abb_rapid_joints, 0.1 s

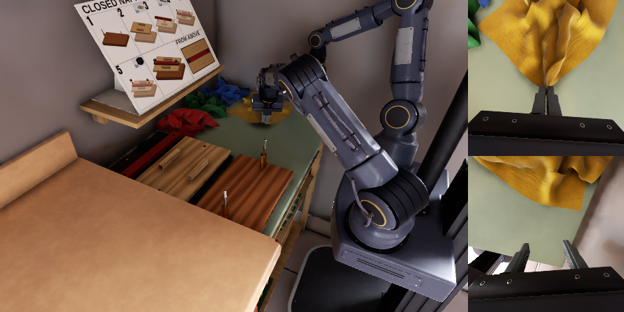R joints 19 14 -3 101 -21 59 -32, 402 -400 103, 0 0 -100, 34 -94 0, 60. L joints -31 65 15 66 -29 46 -11, 521 -210 47, 16 -32 -93, -90 -43 -1, 3. Torso joints 439. Base. Camera 161 797 680, 35 -71 -61, -89 -45 1
T_ROB_R: MoveAbsJ [19.4,14.2,-3.2,100.7,-20.8,58.7,-32.4], vmax, fine, tool0;
T_ROB_R: g_MoveTo 60.0;
T_ROB_L: MoveAbsJ [-30.8,65.1,15.5,65.8,-28.7,46.2,-10.6], vmax, fine, tool0;
T_ROB_L: g_MoveTo 2.9;
Set_torso [438.8];
Set_base [0.0,0.0,0.0];

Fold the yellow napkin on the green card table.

T_ROB_R: MoveAbsJ [19.4,14.2,-3.3,100.7,-20.8,58.6,-32.4], vmax, fine, tool0;
T_ROB_L: MoveAbsJ [-26.0,61.4,18.6,71.9,-28.8,46.1,-18.3], vmax, fine, tool0;
T_ROB_L: g_MoveTo 4.9;
Set_base [0.0,0.1,0.0];
